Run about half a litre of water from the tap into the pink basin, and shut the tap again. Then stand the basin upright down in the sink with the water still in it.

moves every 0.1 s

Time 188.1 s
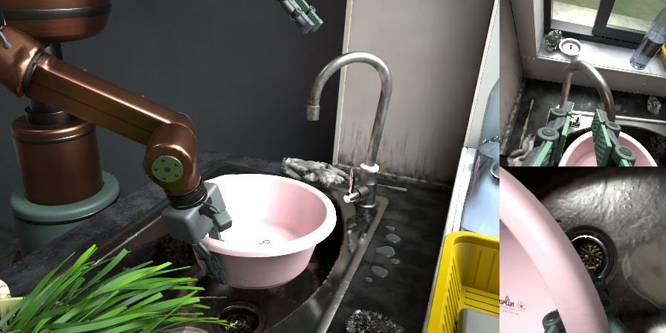C524 R487627419527595517451529417006e395518422 L528521477560567456441500419026e437488579

hold
hold
hold
hold
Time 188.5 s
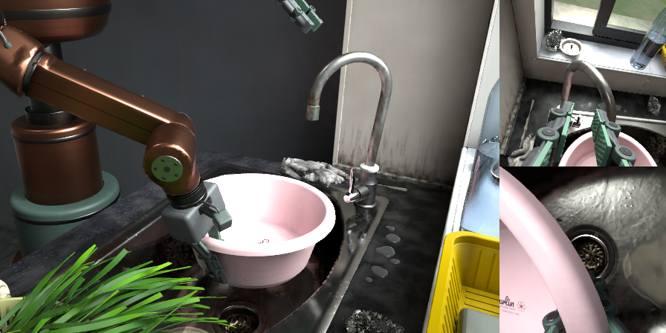C524 R487627419527595517452529417006e395517422 L528521477560567456441500419026e437488579

hold
R499499500
hold
hold
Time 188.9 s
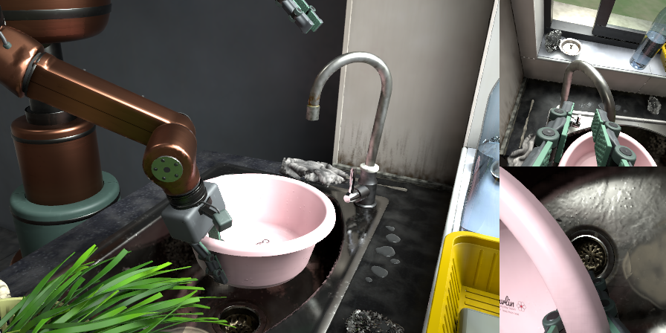C524 R487627419527595517452529417006e395517422 L528521477560567456441500419026e437488579

hold
R499499500
hold
Re498501495 Le503499498
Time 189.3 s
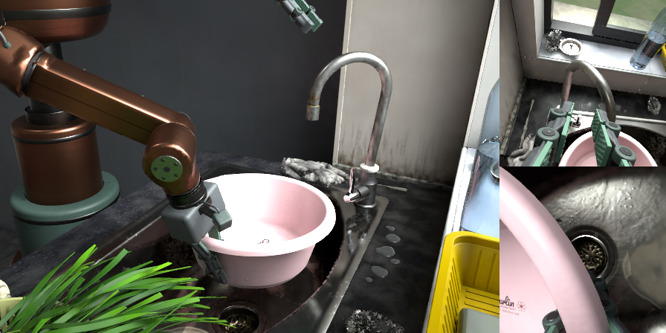C524 R487627419527595517452529417006e395517422 L528521477560567456441500419026e437488579

hold
Re496505494 Le504502499
R499499501502500499500e495505493 Le504503498
Re494507492 Le504505498
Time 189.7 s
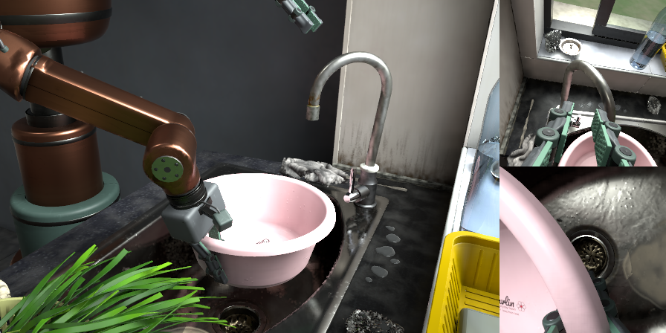C524 R487627419527595517452529417006e394519421 L528521477560567456441500419026e438489580

Re494507492 L499499501e504505498
R499499500e494507492 Le505505498
Re494508492 Le505506498
Re494509492 Le505506499
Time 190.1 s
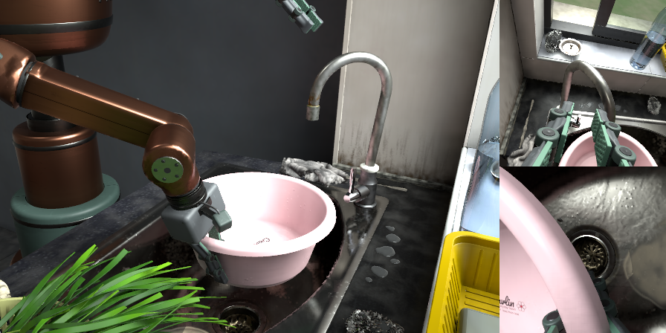C524 R488627419527595518452530418006e391522419 L528521477560567456441500419026e439492580

R498499501500500500500e493510492 Le505507498
Re493511491 Le506508498
Re493511490 Le506509498
Re493512490 Le507509498
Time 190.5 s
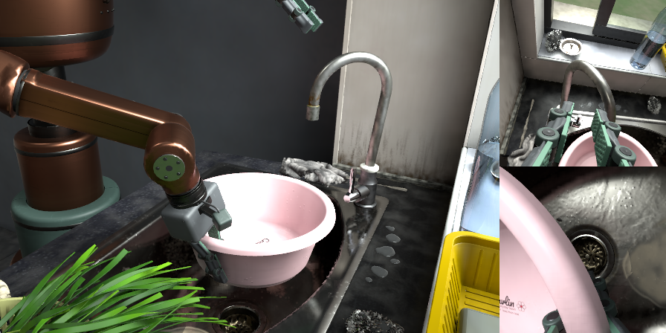C524 R487627419527595517451529417006e389526417 L528521477560567456441500419026e441496580

Re493512490 Le507509498
Re493513490 Le507510497
Re494514489 Le507511497
Re494514489 Le507511497
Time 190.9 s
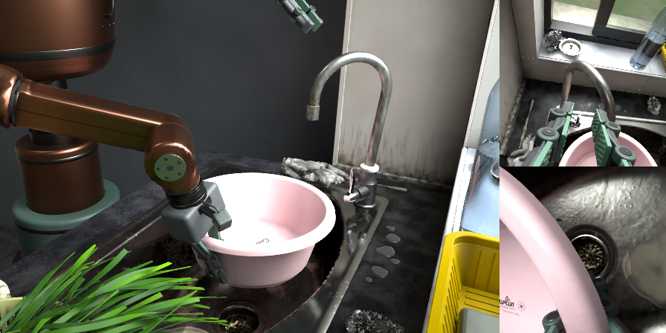C524 R487627419527595517451529417006e386531414 L528520477560567456441500419026e443500580

Re494514489 L498499501e507510497
Re495514490 Le507510496
Re495514490 Le507510496
Re496514490 Le507510496
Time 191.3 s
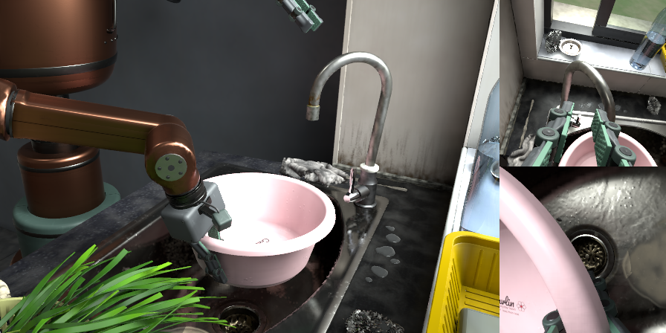C524 R487627419527595518451529417006e384537411 L528520477560567456441500419026e445505580

R500499500e496513490 Le508509496
Re496513490 Le507509496
Re496513490 Le507509496
Re497513490 Le507509495
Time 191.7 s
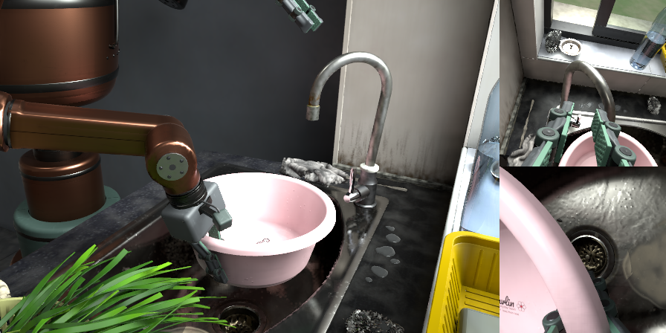C524 R488627419527595517452529417006e383542408 L528520477560567456441500419026e448509580

Re497513490 Le507509495
Re497513491 Le507509495
Re498513491 Le507509495
Re498512491 Le507509495
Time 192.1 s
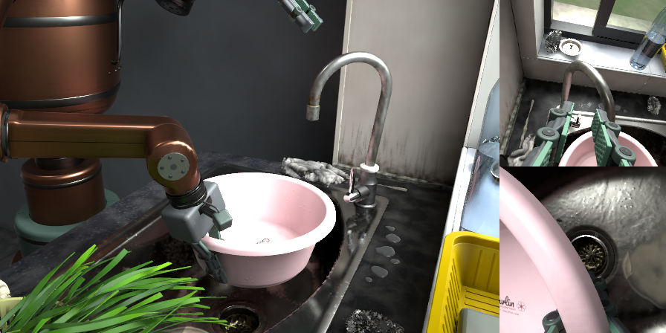C524 R488627419527595517451529417006e382547405 L528520477560567456441500419026e450513579

Re498512491 Le507508495
Re498512492 Le507508495
Re499512492 Le507508494
Re499512492 Le507508494
